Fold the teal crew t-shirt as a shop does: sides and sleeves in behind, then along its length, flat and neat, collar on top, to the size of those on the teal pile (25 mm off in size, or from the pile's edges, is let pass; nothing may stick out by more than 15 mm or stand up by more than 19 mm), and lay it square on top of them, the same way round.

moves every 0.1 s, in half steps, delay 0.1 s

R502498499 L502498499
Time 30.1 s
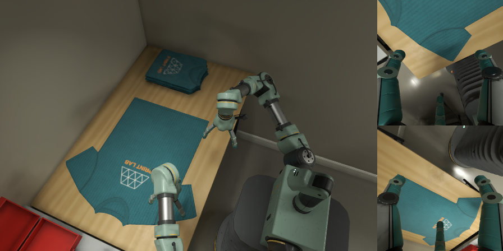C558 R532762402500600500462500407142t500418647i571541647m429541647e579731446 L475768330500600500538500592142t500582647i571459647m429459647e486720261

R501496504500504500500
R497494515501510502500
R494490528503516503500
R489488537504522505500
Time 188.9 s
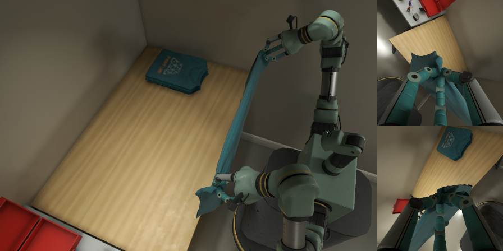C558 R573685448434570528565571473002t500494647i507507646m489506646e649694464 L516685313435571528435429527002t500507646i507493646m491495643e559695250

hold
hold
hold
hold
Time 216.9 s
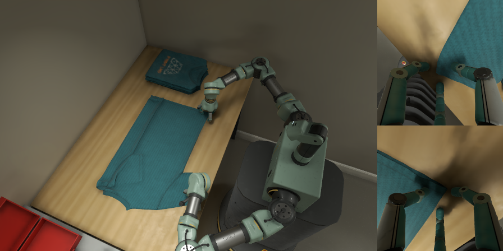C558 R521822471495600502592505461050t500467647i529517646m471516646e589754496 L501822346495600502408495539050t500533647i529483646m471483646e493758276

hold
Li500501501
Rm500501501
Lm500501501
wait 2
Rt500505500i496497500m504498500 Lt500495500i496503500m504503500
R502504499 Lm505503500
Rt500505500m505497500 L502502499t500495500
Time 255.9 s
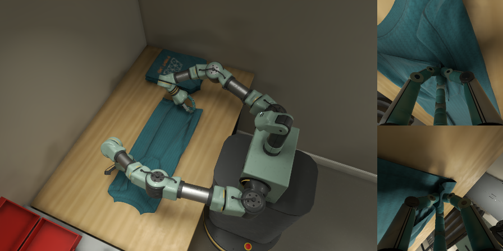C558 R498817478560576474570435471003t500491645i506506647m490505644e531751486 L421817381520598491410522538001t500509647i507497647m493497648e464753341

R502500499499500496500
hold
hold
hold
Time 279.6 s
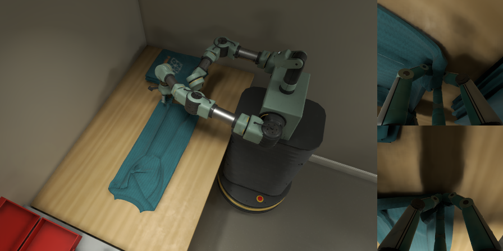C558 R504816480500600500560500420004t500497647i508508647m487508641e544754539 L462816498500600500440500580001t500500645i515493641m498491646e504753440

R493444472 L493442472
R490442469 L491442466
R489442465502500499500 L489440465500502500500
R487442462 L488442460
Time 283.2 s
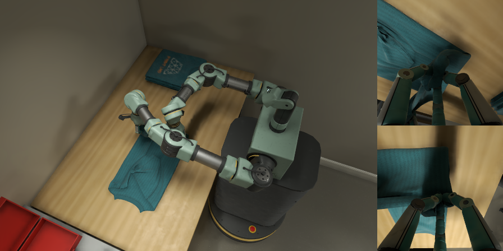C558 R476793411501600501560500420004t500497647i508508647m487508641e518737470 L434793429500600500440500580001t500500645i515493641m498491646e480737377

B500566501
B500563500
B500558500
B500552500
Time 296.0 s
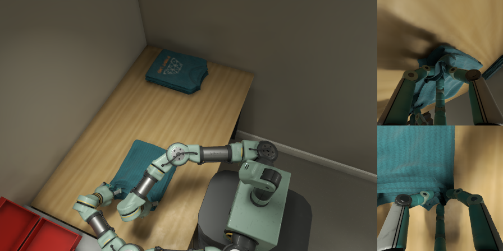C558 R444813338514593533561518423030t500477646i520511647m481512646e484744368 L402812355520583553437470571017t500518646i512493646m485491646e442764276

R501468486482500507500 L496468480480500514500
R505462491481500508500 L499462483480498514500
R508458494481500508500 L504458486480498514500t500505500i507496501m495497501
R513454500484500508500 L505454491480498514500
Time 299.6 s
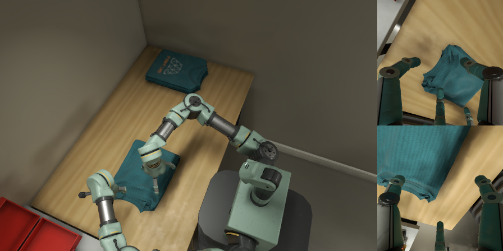C558 R458785363500600500588500452142t500418647i571541647m429541647e500730418 L408781339485598515431479569088t500553647i545474647m455474647e446730268

R490506539498466501500 L514490460503490503500
R490508539498466501500 L516490459503490503500
R489508537500466500500 L516490459503488503500
R488510536500464500500 L518492459501488502500
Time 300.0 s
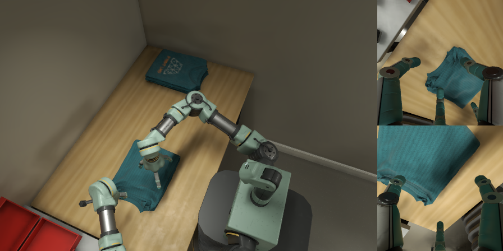C558 R456787369500600500596500471142t500418647i571541647m429541647e502730422 L409780332482597515428476565088t500553647i545474647m455474647e447730259

R486510534500464500500 L521492460501488502500
R486512534498464501500 L524492460503490503500
R485512533498464501500 L525492461503490503500
R485514533500462500500 L527492463503490503500
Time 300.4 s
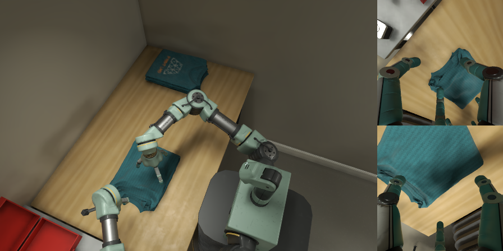C558 R453789375500600499600499492142t500418647i571541647m429541647e504731424 L413779325479597515424474559088t500553647i545474647m455474647e448730251

R484514531501462502500 L527492463501488502500
R484516528501462502500 L528492465501488504500
R485516525501462502500 L529492466501488504500
R483518524500462500500 L530492468503490503500
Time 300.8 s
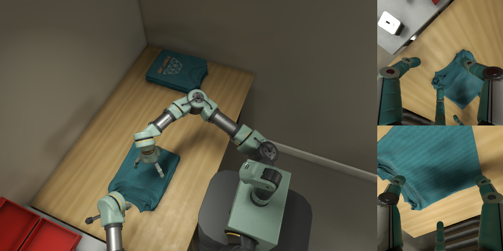C558 R450792380500600500599500514142t500418647i571541647m429541647e504732425 L417778319476596515420472554088t500553647i545474647m455474647e451730244

R485518523498462501500 L530492468501490502500
R485520520498464501500 L532494469501490502500
R487520519498464501500 L533494471501490502500
R485520517500464500500 L533494474503490503500
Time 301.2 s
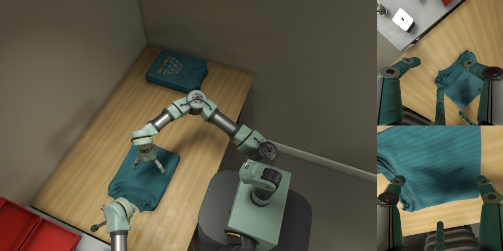C558 R447795384500600499593500536142t500418647i571541647m429541647e504734426 L421778313474595514418470548088t500553647i545474647m455474647e453730238

R487520516500464500500 L531494475503490503500
R489522514501464502500 L532494476501492502500
R490522513501466502500 L531494478501492502500
R490522510501466502500 L530492480501492502500
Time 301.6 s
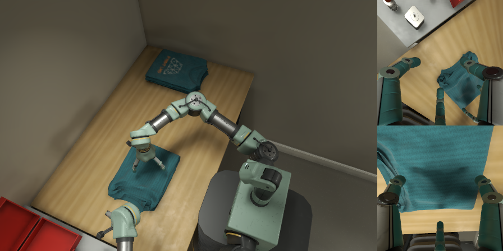C558 R444799387500600500583500555142t500418647i571541647m429541647e503735425 L426777309472595514416468543088t500553647i545474647m455474647e455731232

R490520510500468500500 L529494482501492502500
R492520509498468501500 L529494485501494502500
R493520508498470501500 L527496486500494503500
R495522507498470501500 L524496488
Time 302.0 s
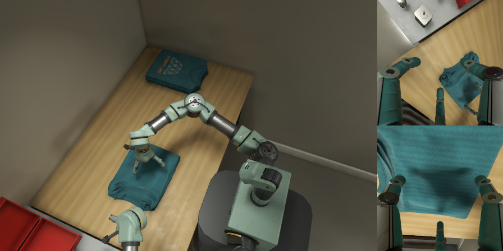C558 R442803388500600500571500570142t500418647i571541647m429541647e502737425 L431776306470594514414467539088t500553647i545474647m455474647e457731229

R497522505500472500500 L520496489501496502500
R495520504500472500500 L513496494
R497518503500474500500 L509496498500498500500
R498518501500476500500
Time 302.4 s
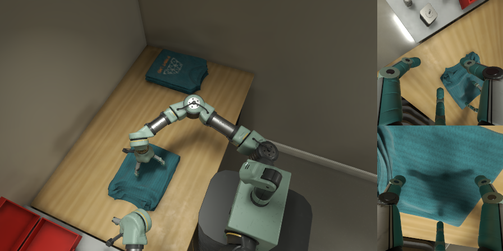C558 R441807389501600500558500581142t500418647i571541647m429541647e501740425 L434776304469594514414466537088t500553647i545474647m455474647e458731227

R500518503500478500500
R501516502501480502500
R501514502500482503500
R503512500498484501500
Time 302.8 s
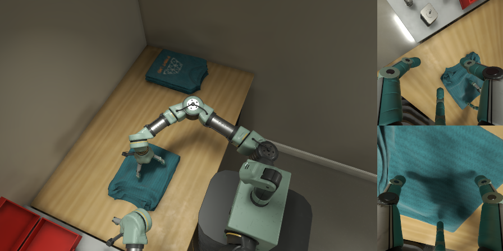C558 R440811389501600500547500588142t500418647i571541647m429541647e501741424 L434776304469594513414466537088t500553647i545474647m455474647e458730227

R503510503500486500500
R504506502500490500500
R503502500
hold
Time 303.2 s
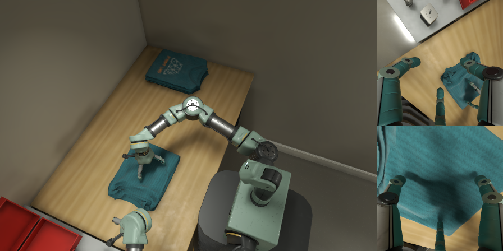C558 R440813389500600500540500592142t500418647i571541647m429541647e501743424 L434776304469594513414466537088t500553647i545474647m455474647e458730227

hold
hold
hold
L501496502
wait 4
Rt500495498i504502498m496502498
Rt500486492i512507493m488507493
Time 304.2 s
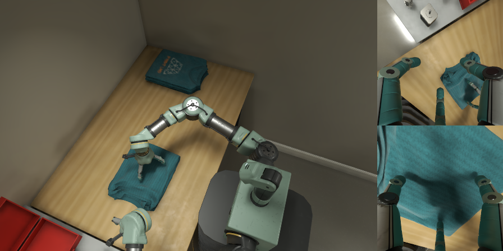C558 R440813389500600500540500592142t500418647i571541647m429541647e501743424 L433776304469594513413466537088t500553647i545474647m455474647e458730227

Rt500478485i520511486m480512486
Rt500479483i520512484m480512484
Rt500486488i514508488m486508488
hold
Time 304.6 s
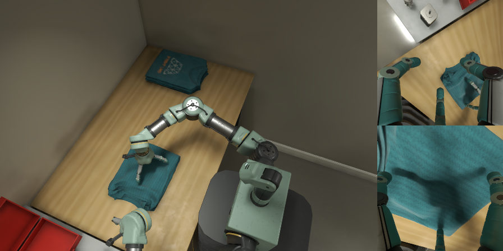C558 R440813389500600500540500592142t500397633i588551635m412551635e501743424 L433776304469594513414466537088t500553647i545474647m455474647e458730227

hold
hold
L499500514502496499500t500504500i504497500m496497500
R503500500 L496502527502490496500t500512500i511493500m489493500
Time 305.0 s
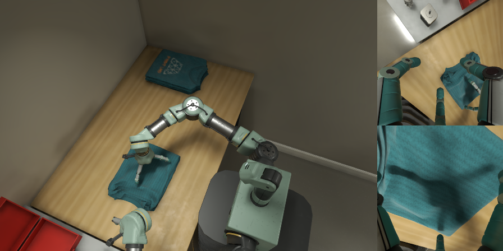C558 R440813389500600500540500592142t500391627i595555629m405555629e501743424 L433776304469594513413466537089t500553647i545474647m455474647e458730227

L493506539501486494500t500519500i518490500m482490500
R503502503 L490506544501482494500t500524500i521488500m479488500
R503502503 L489508550502480493500i516491499
R504504502 L489510553501478492500i508495499m492495499
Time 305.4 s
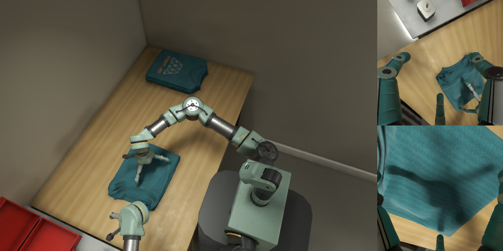C558 R440813389500600500540500592142t500391627i595555629m405555629e501743424 L432777310471595511410469529138t500577647i567462647m433462647e455730233

R503504500 L489512556502476490500t500503500
L487514557502474490500t500501500
R503502500 L488516558502472490500
R503504500 L488518558502470490500
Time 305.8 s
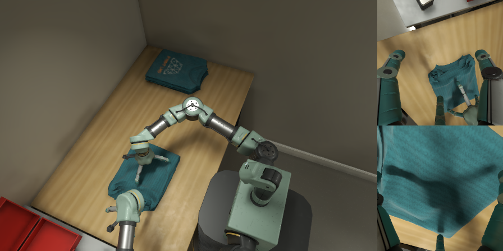C558 R440814389500600500540500592142t500391627i595555629m405555629e500743425 L429780319475597508405474516142t500582647i571459646m429459647e451730243

R503504500 L489520560502468490500
R503504500 L489520560503466487500
R503504500 L490522557503466487500
R503504500 L491524556503466487500
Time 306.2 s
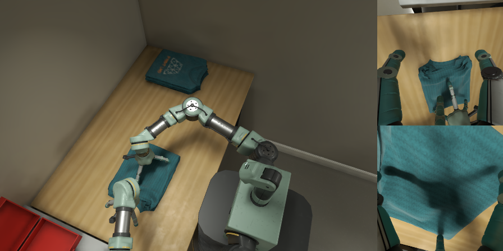C558 R440815389500600500540500592142t500391627i595555629m405555629e500744425 L427784329481598505402481497142t500582647i571459646m429459647e447732255

R503504500 L493526552503466487500
R503504500 L495526551503464487500
R503506500 L495526548503464487500
R503506500 L495528545503464487500
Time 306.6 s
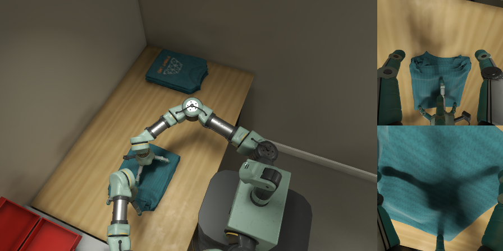C558 R440816389500600500540500592142t500391627i595555629m405555629e500745425 L426789338488599503404489476142t500582647i571459646m429459647e445735266

R503506500 L497528541502464490500
R502504499 L497530538502462493500
R502504499 L499530534502462496500
R502504499 L500532531500462497500
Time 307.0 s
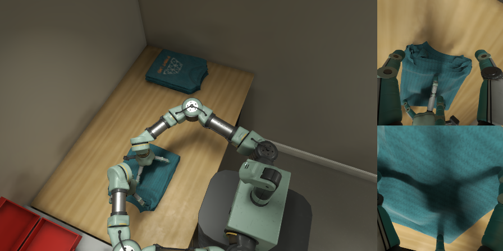C558 R440818390500600500540500592142t500391627i595555629m405555629e500746425 L425794346493600502411495455142t500582647i571459646m429459647e444740274

R503506500 L501530527500464497500
R503506500 L502530524500464497500
R503504500 L502528522500464497500
R503504500 L502530519500466497500
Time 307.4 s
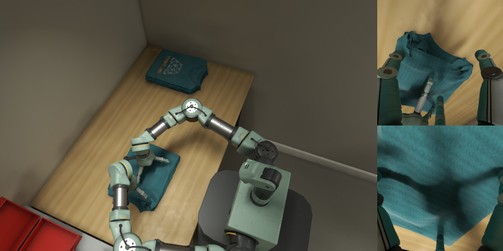C558 R440819390500600500540500592142t500391627i595555629m405555629e500747425 L425800350495600501422497437142t500582647i571459646m429459647e443744280

R503504500 L501528514500466497500
R503504500 L502528512502468496500
R502504499 L502526509500470497500
R502502499 L502524506500472497500
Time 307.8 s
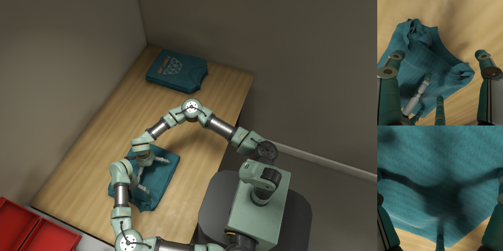C558 R440820390500600500540500592142t500391627i595555629m405555629e500747425 L425805353497600500437498423142t500582647i571459646m429459647e443748284

R502502499 L504522505500474497500
R502502499 L504520505500474497500
L503518503500476497500
R502502499 L501518502500478497500
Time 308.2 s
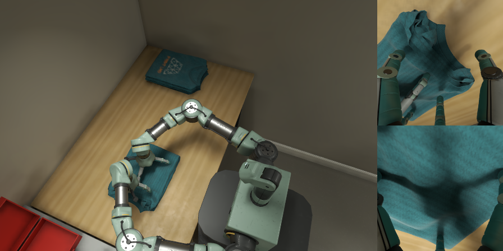C558 R440821390500600500540500592142t500391627i595555629m405555629e500748425 L425809354499600500450499414142t500582647i571459646m429459647e443752286

L503514500502482499500
R503502500 L503512500500486500500
L503506500500490500500
hold
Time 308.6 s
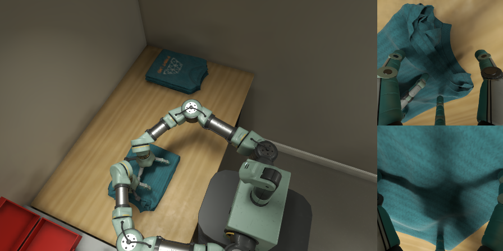C558 R440822390500600500540500592142t500391627i595555629m405555629e500748425 L425812354500600500459500409142t500582647i571459646m429459647e443755286

hold
L503498497
hold
hold
hold
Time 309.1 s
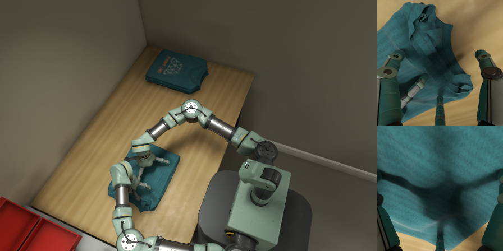C558 R440822390500600500540500592142t500391627i595555629m405555629e500748425 L425813354500600500461500408142t500582647i571459646m429459647e443755286

hold
hold
L500496497
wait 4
R503498497
R503500497
R503504497 L504498499
